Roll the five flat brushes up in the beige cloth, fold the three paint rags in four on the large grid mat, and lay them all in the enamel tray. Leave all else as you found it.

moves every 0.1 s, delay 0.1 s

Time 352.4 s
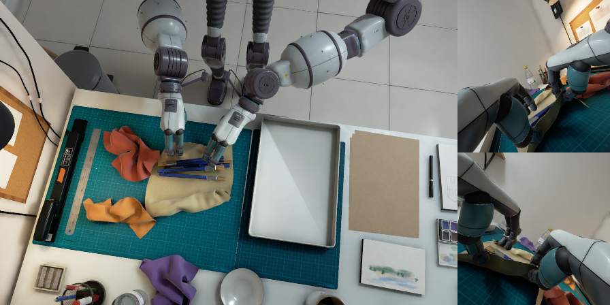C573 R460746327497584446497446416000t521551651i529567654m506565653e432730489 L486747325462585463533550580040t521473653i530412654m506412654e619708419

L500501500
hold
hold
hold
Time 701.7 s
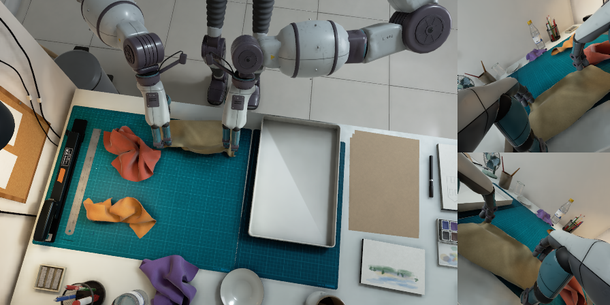C573 R451749347502600496503496400084t522507654i529611655m506611655e380705468 L500748346498600498510502599095t521499654i530384655m506382655e620685389

R500509499t500501499i500497500m500497500 L500509500501500500500t500499500i500500499m500503500
R500508499502500500500 L500508500t500496501i500501500m500502500
R500509500t500501500m500498500 L500508499t500501500i500499500m500502500
R500509499501500500500m500499500 L500509499501500500500
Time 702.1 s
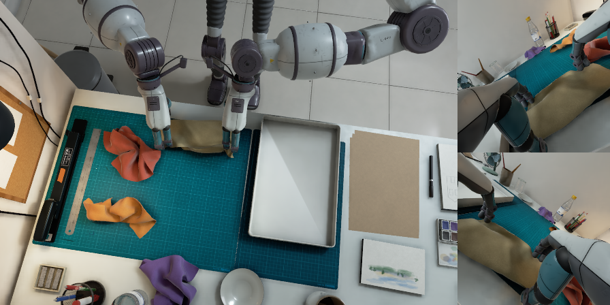C573 R450752347502600498503498400079t522508653i529608655m506607655e381706468 L500752346498600499510501599092t522497654i530385655m506384655e619686390

R500509499501500500500m500501500 L500509499
R500505499i501499500m500501500
R500502500501500500500 L500502500
hold
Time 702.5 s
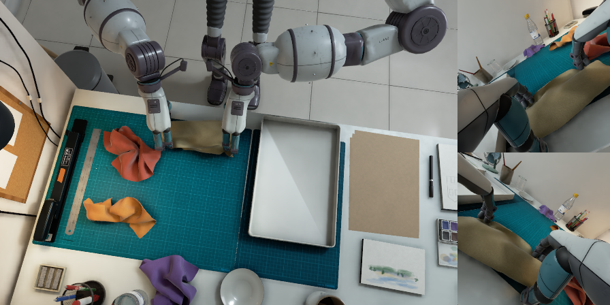C573 R450755346502600498503498400077t522509654i529608655m506606654e382706468 L500754345498600500510500599094t521499653i530385655m506385655e619687390

hold
hold
Ri500499499m500502500
Ri500498499m500499500 Lt500498500i500502500m500502500
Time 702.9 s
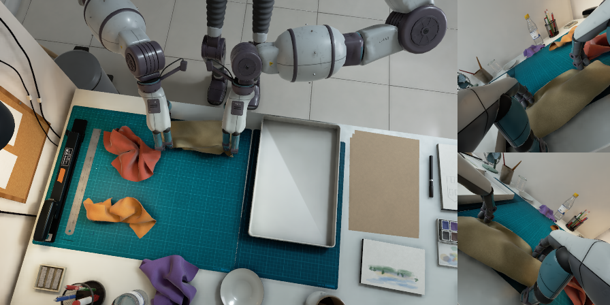C573 R450755346502600499503499400077t522509654i530608655m506607654e382706468 L500754346498600500510501599094t521499653i530385655m506385655e619687390

Rt500501500i500499500 Li500501500m500501500
R500502501t500499499i500498500 Lt500500499i500499500
Rt500502499m500498500 Lt500498500i500502500m500504500
R500502502t500501500i500496500m500499500 L500500501t500496500i500504500m500505500
